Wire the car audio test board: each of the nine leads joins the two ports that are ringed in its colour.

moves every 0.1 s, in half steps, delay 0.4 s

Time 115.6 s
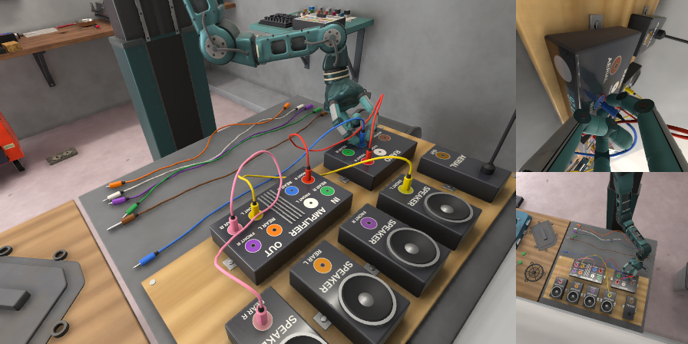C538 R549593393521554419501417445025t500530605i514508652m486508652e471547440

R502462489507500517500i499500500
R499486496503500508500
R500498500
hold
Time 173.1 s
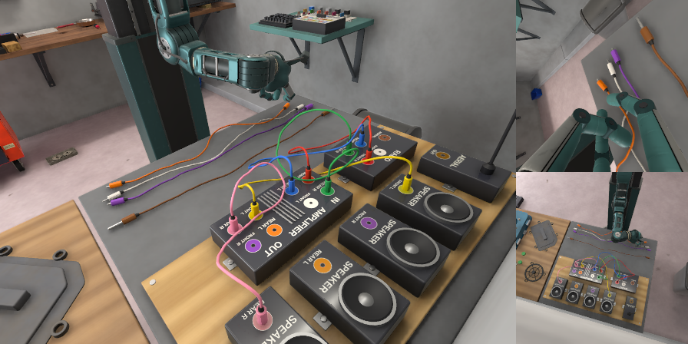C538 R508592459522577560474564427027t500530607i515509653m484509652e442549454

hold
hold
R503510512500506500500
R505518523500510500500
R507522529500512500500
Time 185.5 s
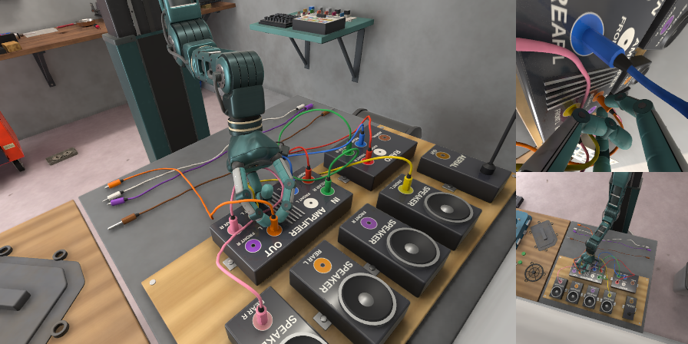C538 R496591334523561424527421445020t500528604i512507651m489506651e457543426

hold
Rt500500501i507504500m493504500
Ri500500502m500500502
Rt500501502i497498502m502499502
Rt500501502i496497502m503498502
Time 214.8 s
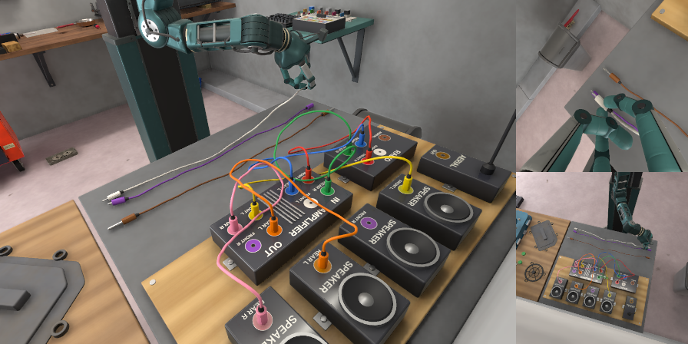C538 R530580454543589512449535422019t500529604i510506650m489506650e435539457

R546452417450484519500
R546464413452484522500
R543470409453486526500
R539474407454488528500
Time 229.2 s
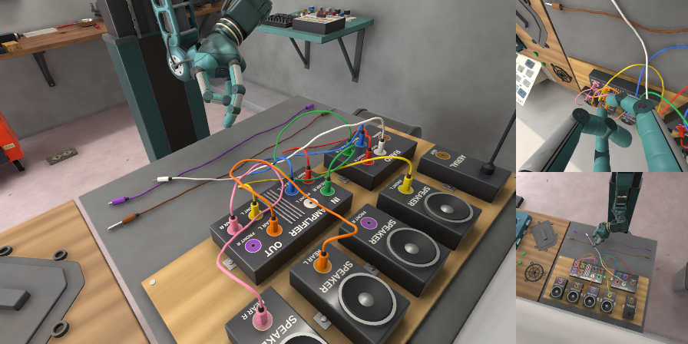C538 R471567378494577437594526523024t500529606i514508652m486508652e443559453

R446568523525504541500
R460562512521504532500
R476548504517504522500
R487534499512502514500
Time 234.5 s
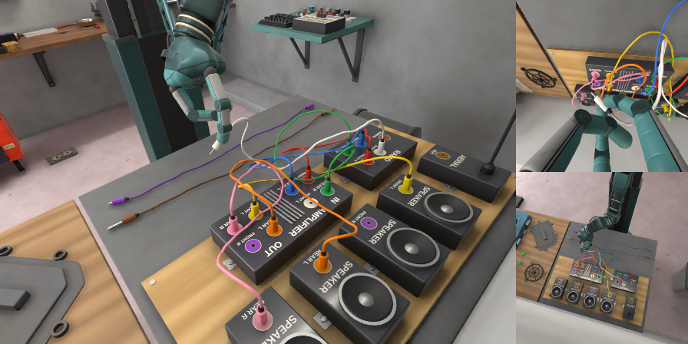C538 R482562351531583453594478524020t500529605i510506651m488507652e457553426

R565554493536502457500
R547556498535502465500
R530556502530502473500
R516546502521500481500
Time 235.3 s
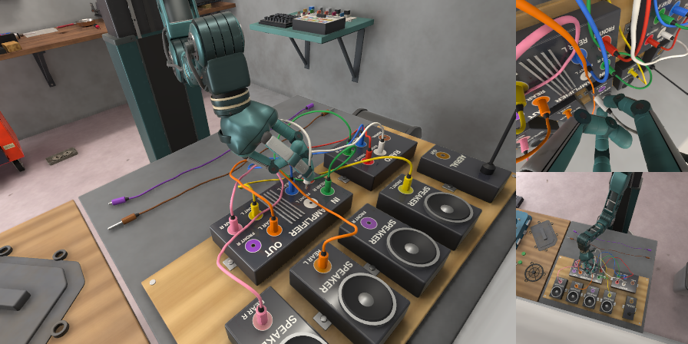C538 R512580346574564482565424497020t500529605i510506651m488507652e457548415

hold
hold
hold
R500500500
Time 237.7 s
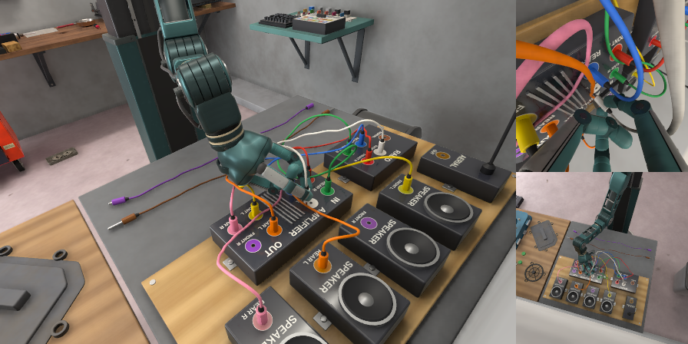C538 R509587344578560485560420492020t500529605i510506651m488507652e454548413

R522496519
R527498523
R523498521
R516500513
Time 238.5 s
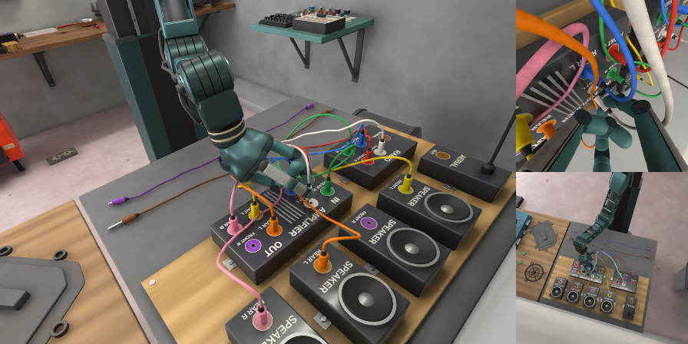C538 R512586346578560485560420492020t500529605i510506651m488507652e456549415

R498502504500504500500
R496504508500508500500
R489504505500518500500
R480502499500528500500
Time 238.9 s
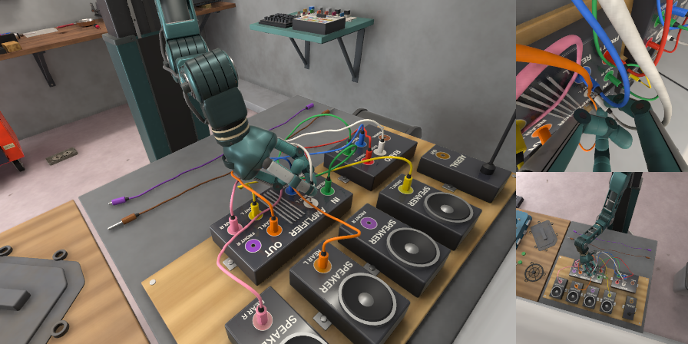C538 R512586347578560485560420492020t500529605i510506651m488507652e456549415

R475500495500534500500
R471498493500536500500
R472496490500538500500
R472498490500538500500
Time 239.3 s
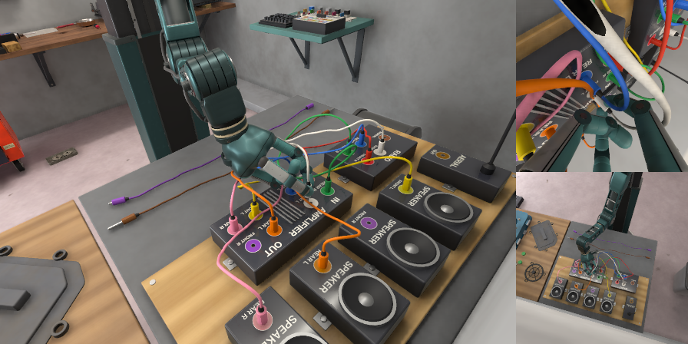C538 R510587347576560475559420484020t500529605i510506651m488507652e454551420

R473500489500538500500
R475500488500538500500
R481500489500536500500
R486500490500532500500
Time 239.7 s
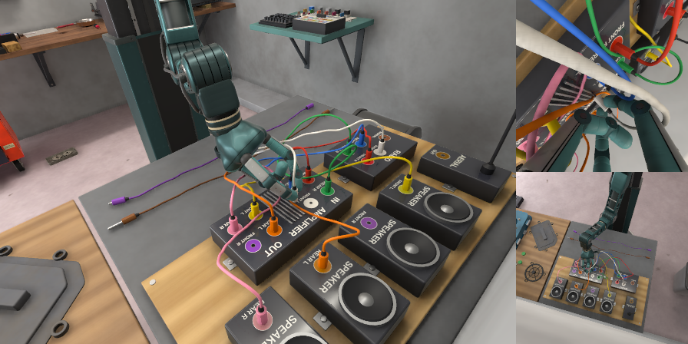C538 R503587344566560455552420469020t500529605i510506651m488507652e453554425

R493500493500520500500
hold
R509500503500488500500
R520498508500472500500
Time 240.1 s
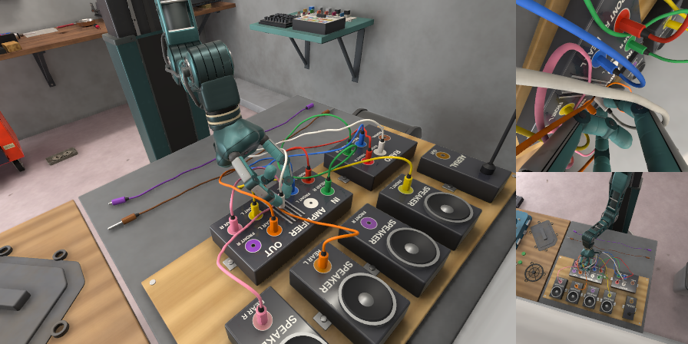C538 R499587342552561440542420456020t500529605i510506651m488507652e452555428

R525498510500464500500
R525500510500462500500
R525500510500462500500
R527500509500462500500
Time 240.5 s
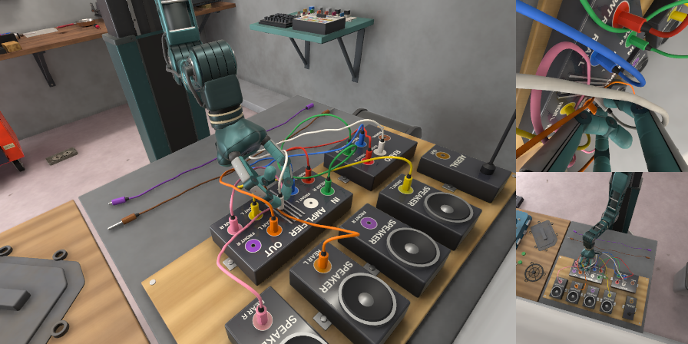C538 R500587342554560441543420458020t500529605i510506651m488507652e453555428

R527500509500462500500
R527500509500462500500
R522500505500464500500
R518500502500466500500
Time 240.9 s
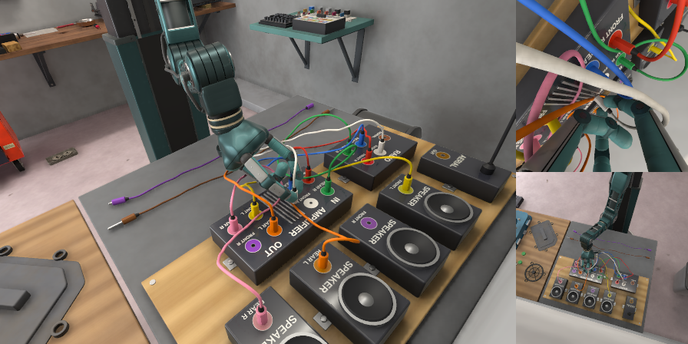C538 R506587345569560460554420473020t500529605i510506651m488507652e454553423

R510500501500476500500
R504498499500488500500
hold
hold
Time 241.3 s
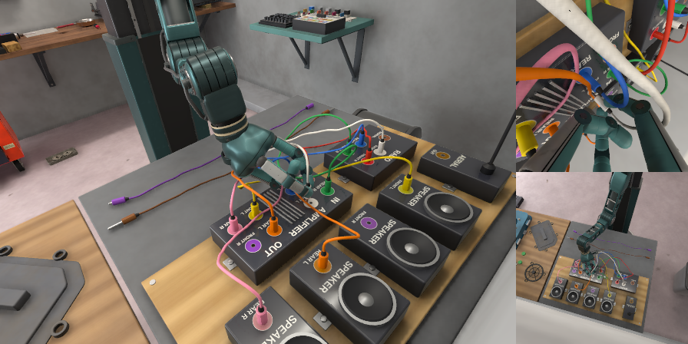C538 R512587346577560480559420489020t500529605i510506651m488507652e455550417

R500500500500500500500
hold
R500500500
hold
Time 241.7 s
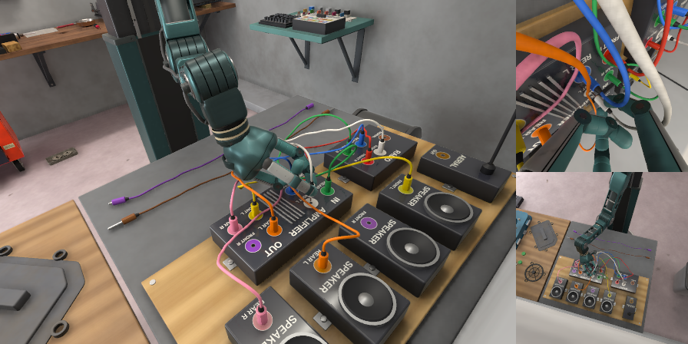C538 R512586346578560485560420492020t500529605i510506651m488507652e456549415

hold
R500500500499500498500
R499502498498500497500
R499504498
R500508500
R500510500
R500510500
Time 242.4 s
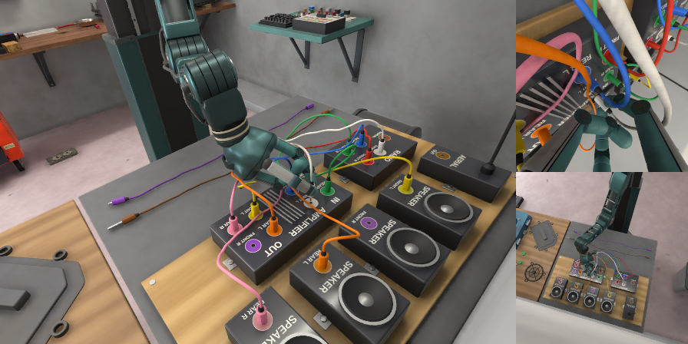C538 R512587346579559484559420493020t500529605i510506651m488507652e455549416

hold
hold
hold
hold
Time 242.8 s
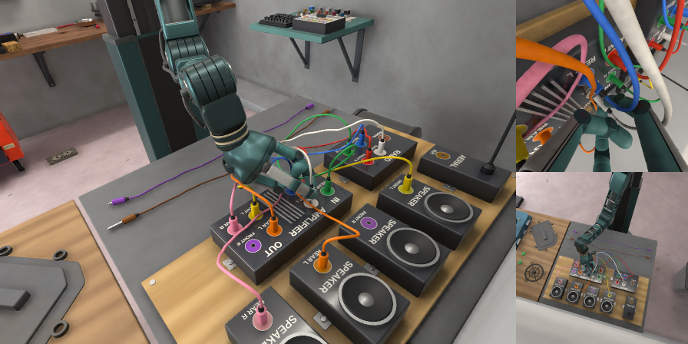C538 R512588346579559484559419493020t500529605i510506651m488507652e455549416

hold
R500504500
R500508500
R501512502
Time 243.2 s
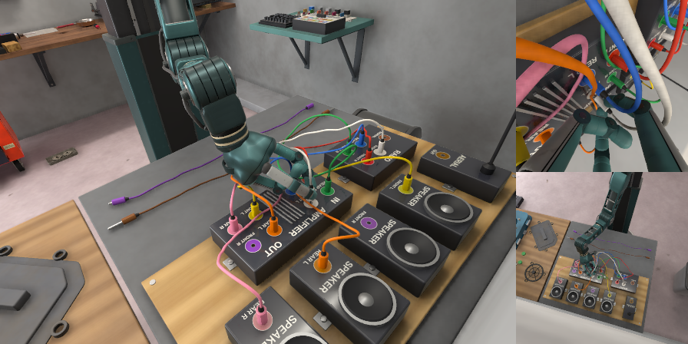C538 R512588346579559484559419493020t500529605i510506651m488507652e455549416

R501516502
R502516499
R500520500
R501522502
hold
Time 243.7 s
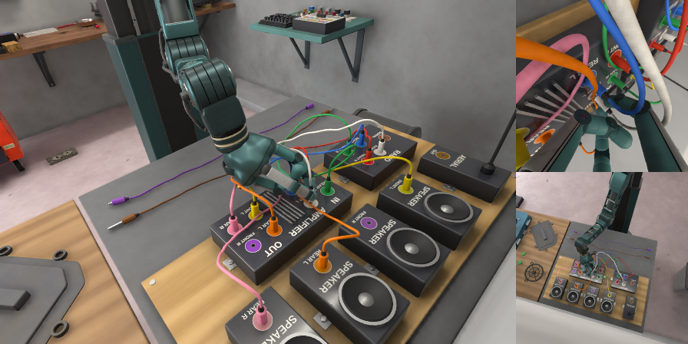C538 R512589346579559484558419493020t500529605i510506651m488507652e455549416

hold
hold
hold
hold
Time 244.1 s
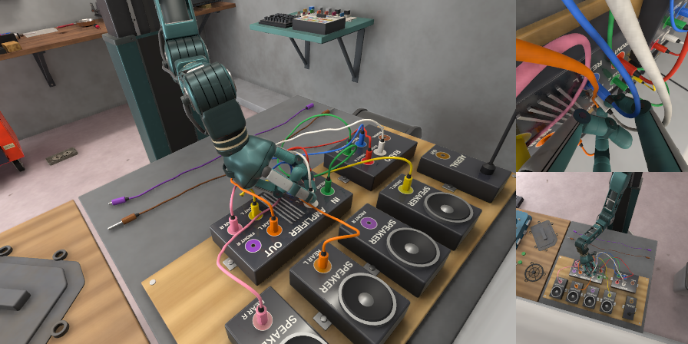C538 R512591346580558484558419494020t500529605i511506651m488507652e455549416

R500516500
R502520499
hold
R501518502
R501512502
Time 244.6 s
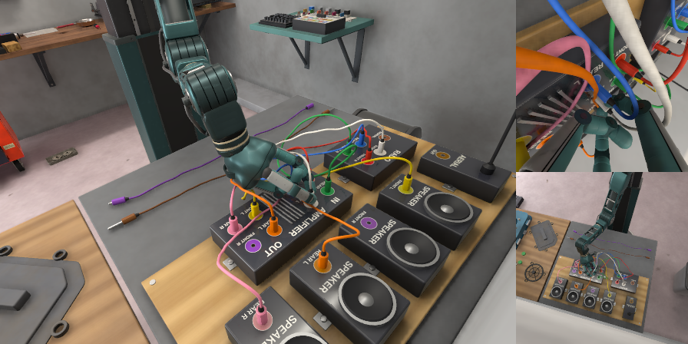C538 R512591346579558483558419494020t500529605i511506651m488507652e455549416

R501506502
hold
hold
hold
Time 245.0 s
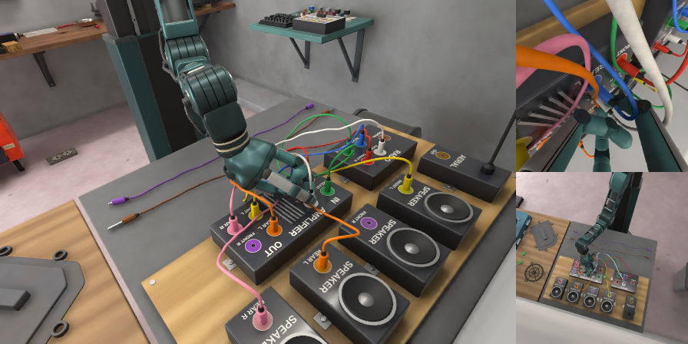C538 R512591346580558483558419494020t500529605i511506651m489507652e455549416

Rt500500498i503502499m498501499
Rt500500499i508505499m493504500
Rm492505499
Rt500500501i507504500m492505500
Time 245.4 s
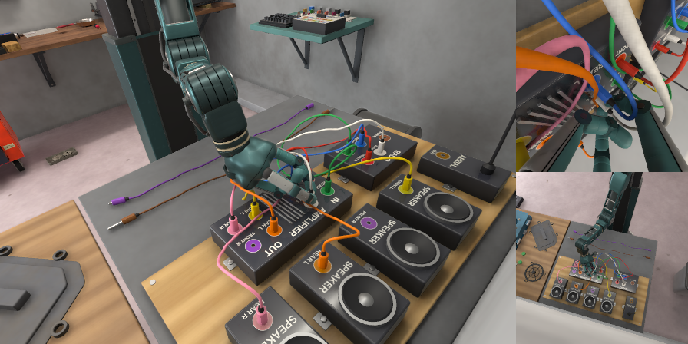C538 R512591346579559484559419493020t500529605i511506651m488507652e455549416

Rt500500501i501500501m499501500
Rt500500502i498499502m503498501
Ri497498502
hold
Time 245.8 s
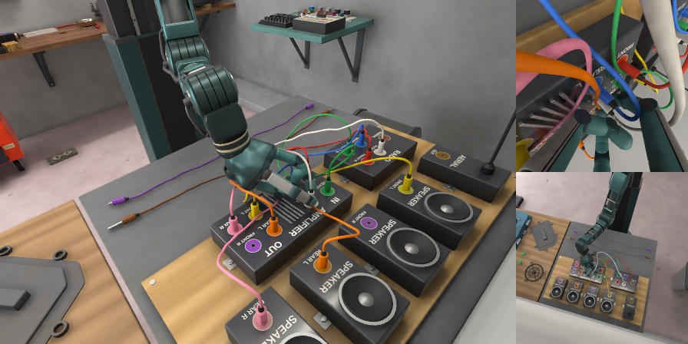C538 R512592346579559484559420493030t500529604i517510650m482510651e455550416

Rm502499500
hold
hold
R485492503
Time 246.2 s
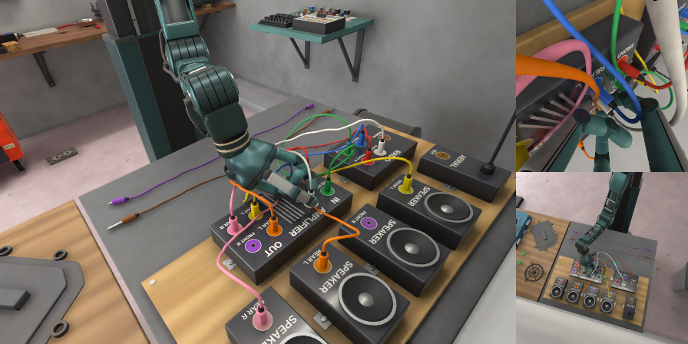C538 R512592346579559484559420493029t500529606i517510652m483510652e455550416

R467476500501500502500
R445442481503500512500
R434412465503502519500
R456410469506514506500
R491430487507530486500
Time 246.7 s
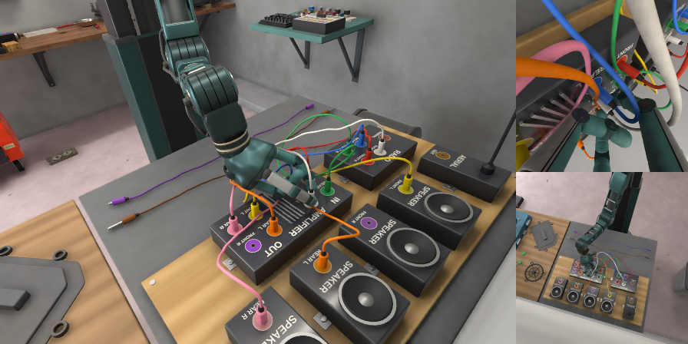C538 R510591347579559484559420493027t500529606i516509652m484509652e454550417

R527458509514538474500
R550478529521540470500
R563488545525538469500
R567490554529536471500
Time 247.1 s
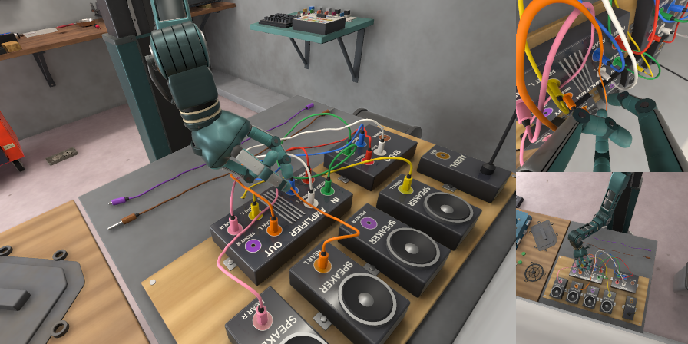C538 R500575341574564480563423486027t500529606i516509652m484509652e453547411

R564492565536534474500
R561490575540532476500
R555488584543530479500
R550486587545528480500
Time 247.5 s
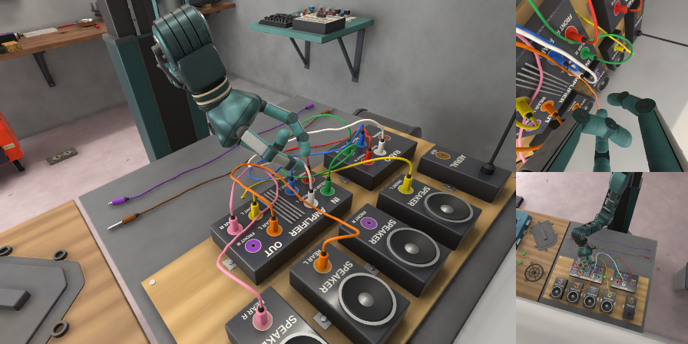C538 R511569348579552467537417458027t500529606i516509652m484509652e454551418

R540486591547526484500
R533486593547524488500
R528488597549522491500
R521490598552522495500
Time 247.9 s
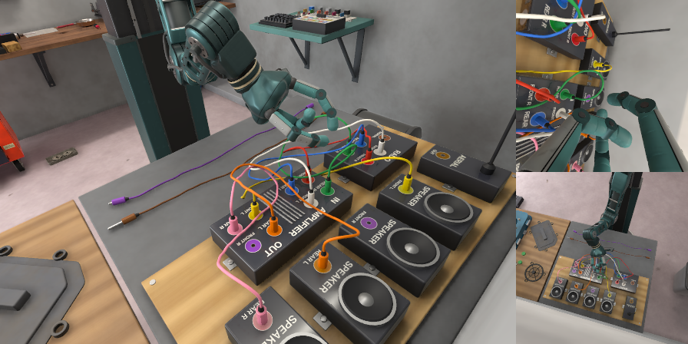C538 R523567364578550463511430429027t500529606i516509652m484509652e455554428

R514492598553520496500
R510494596552520499500
R507500594552518502500
R504504593554518505500
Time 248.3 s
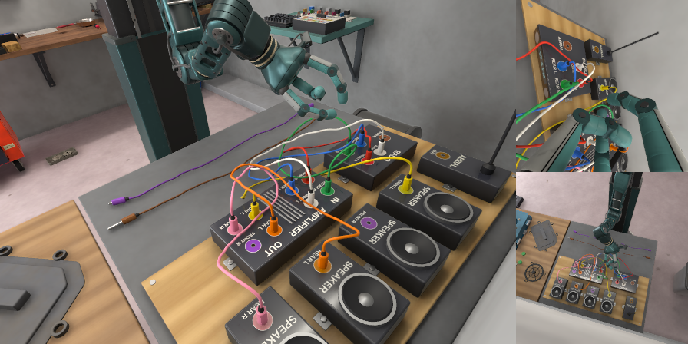C538 R530564382576555467494454411027t500529606i516509652m484509652e454556435

R499512589555518507500
R498518585554516510500
R498526580553514511500
R497534576552514514500
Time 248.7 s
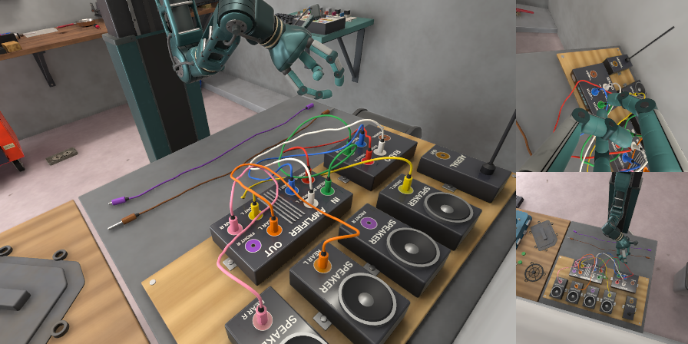C538 R532563403572566478480490403027t500529606i516509652m484509652e451558442

R497544572551514516500
R498550566551512516500
R499558560551512516500
R502564554550512518500
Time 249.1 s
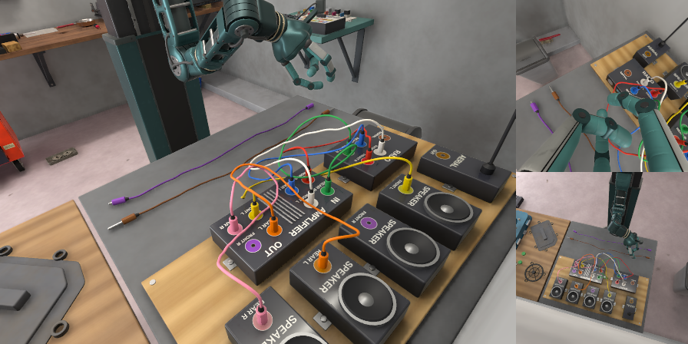C538 R532568424564576500465530411027t500529606i516509652m484509652e446559450

R507564543543508518500
R511560531536506515500
R510548519524506511500
R507534510514504507500
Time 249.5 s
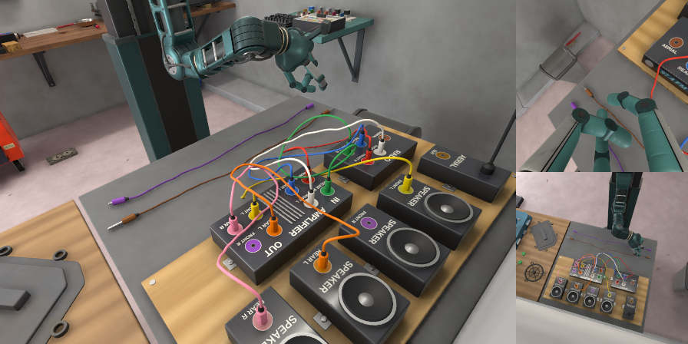C538 R531580439555580525452555431027t500529606i516509652m484509652e442559454

R503518505507502503500
R501508502503502501500
hold
R500502500
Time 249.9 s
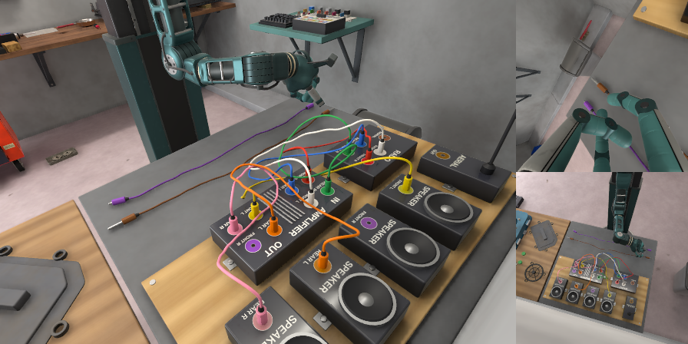C538 R533591446549577541443563448027t500529606i516509652m484509652e443559454

hold
R500500500
R502502503
R515518516500498500500
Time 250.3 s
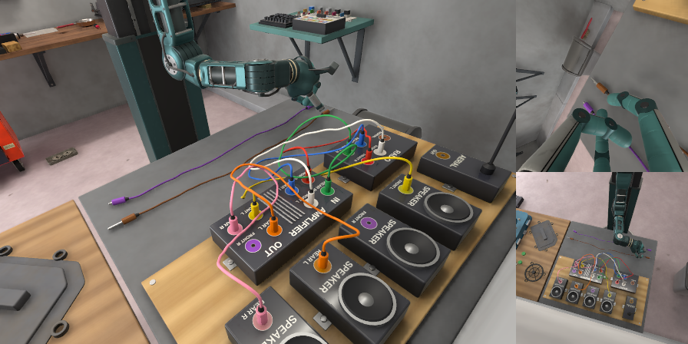C538 R533593446549577542442564450027t500529606i516509652m484509652e443559454

R529536526
R532540527500498500500
R524534522
R515528516
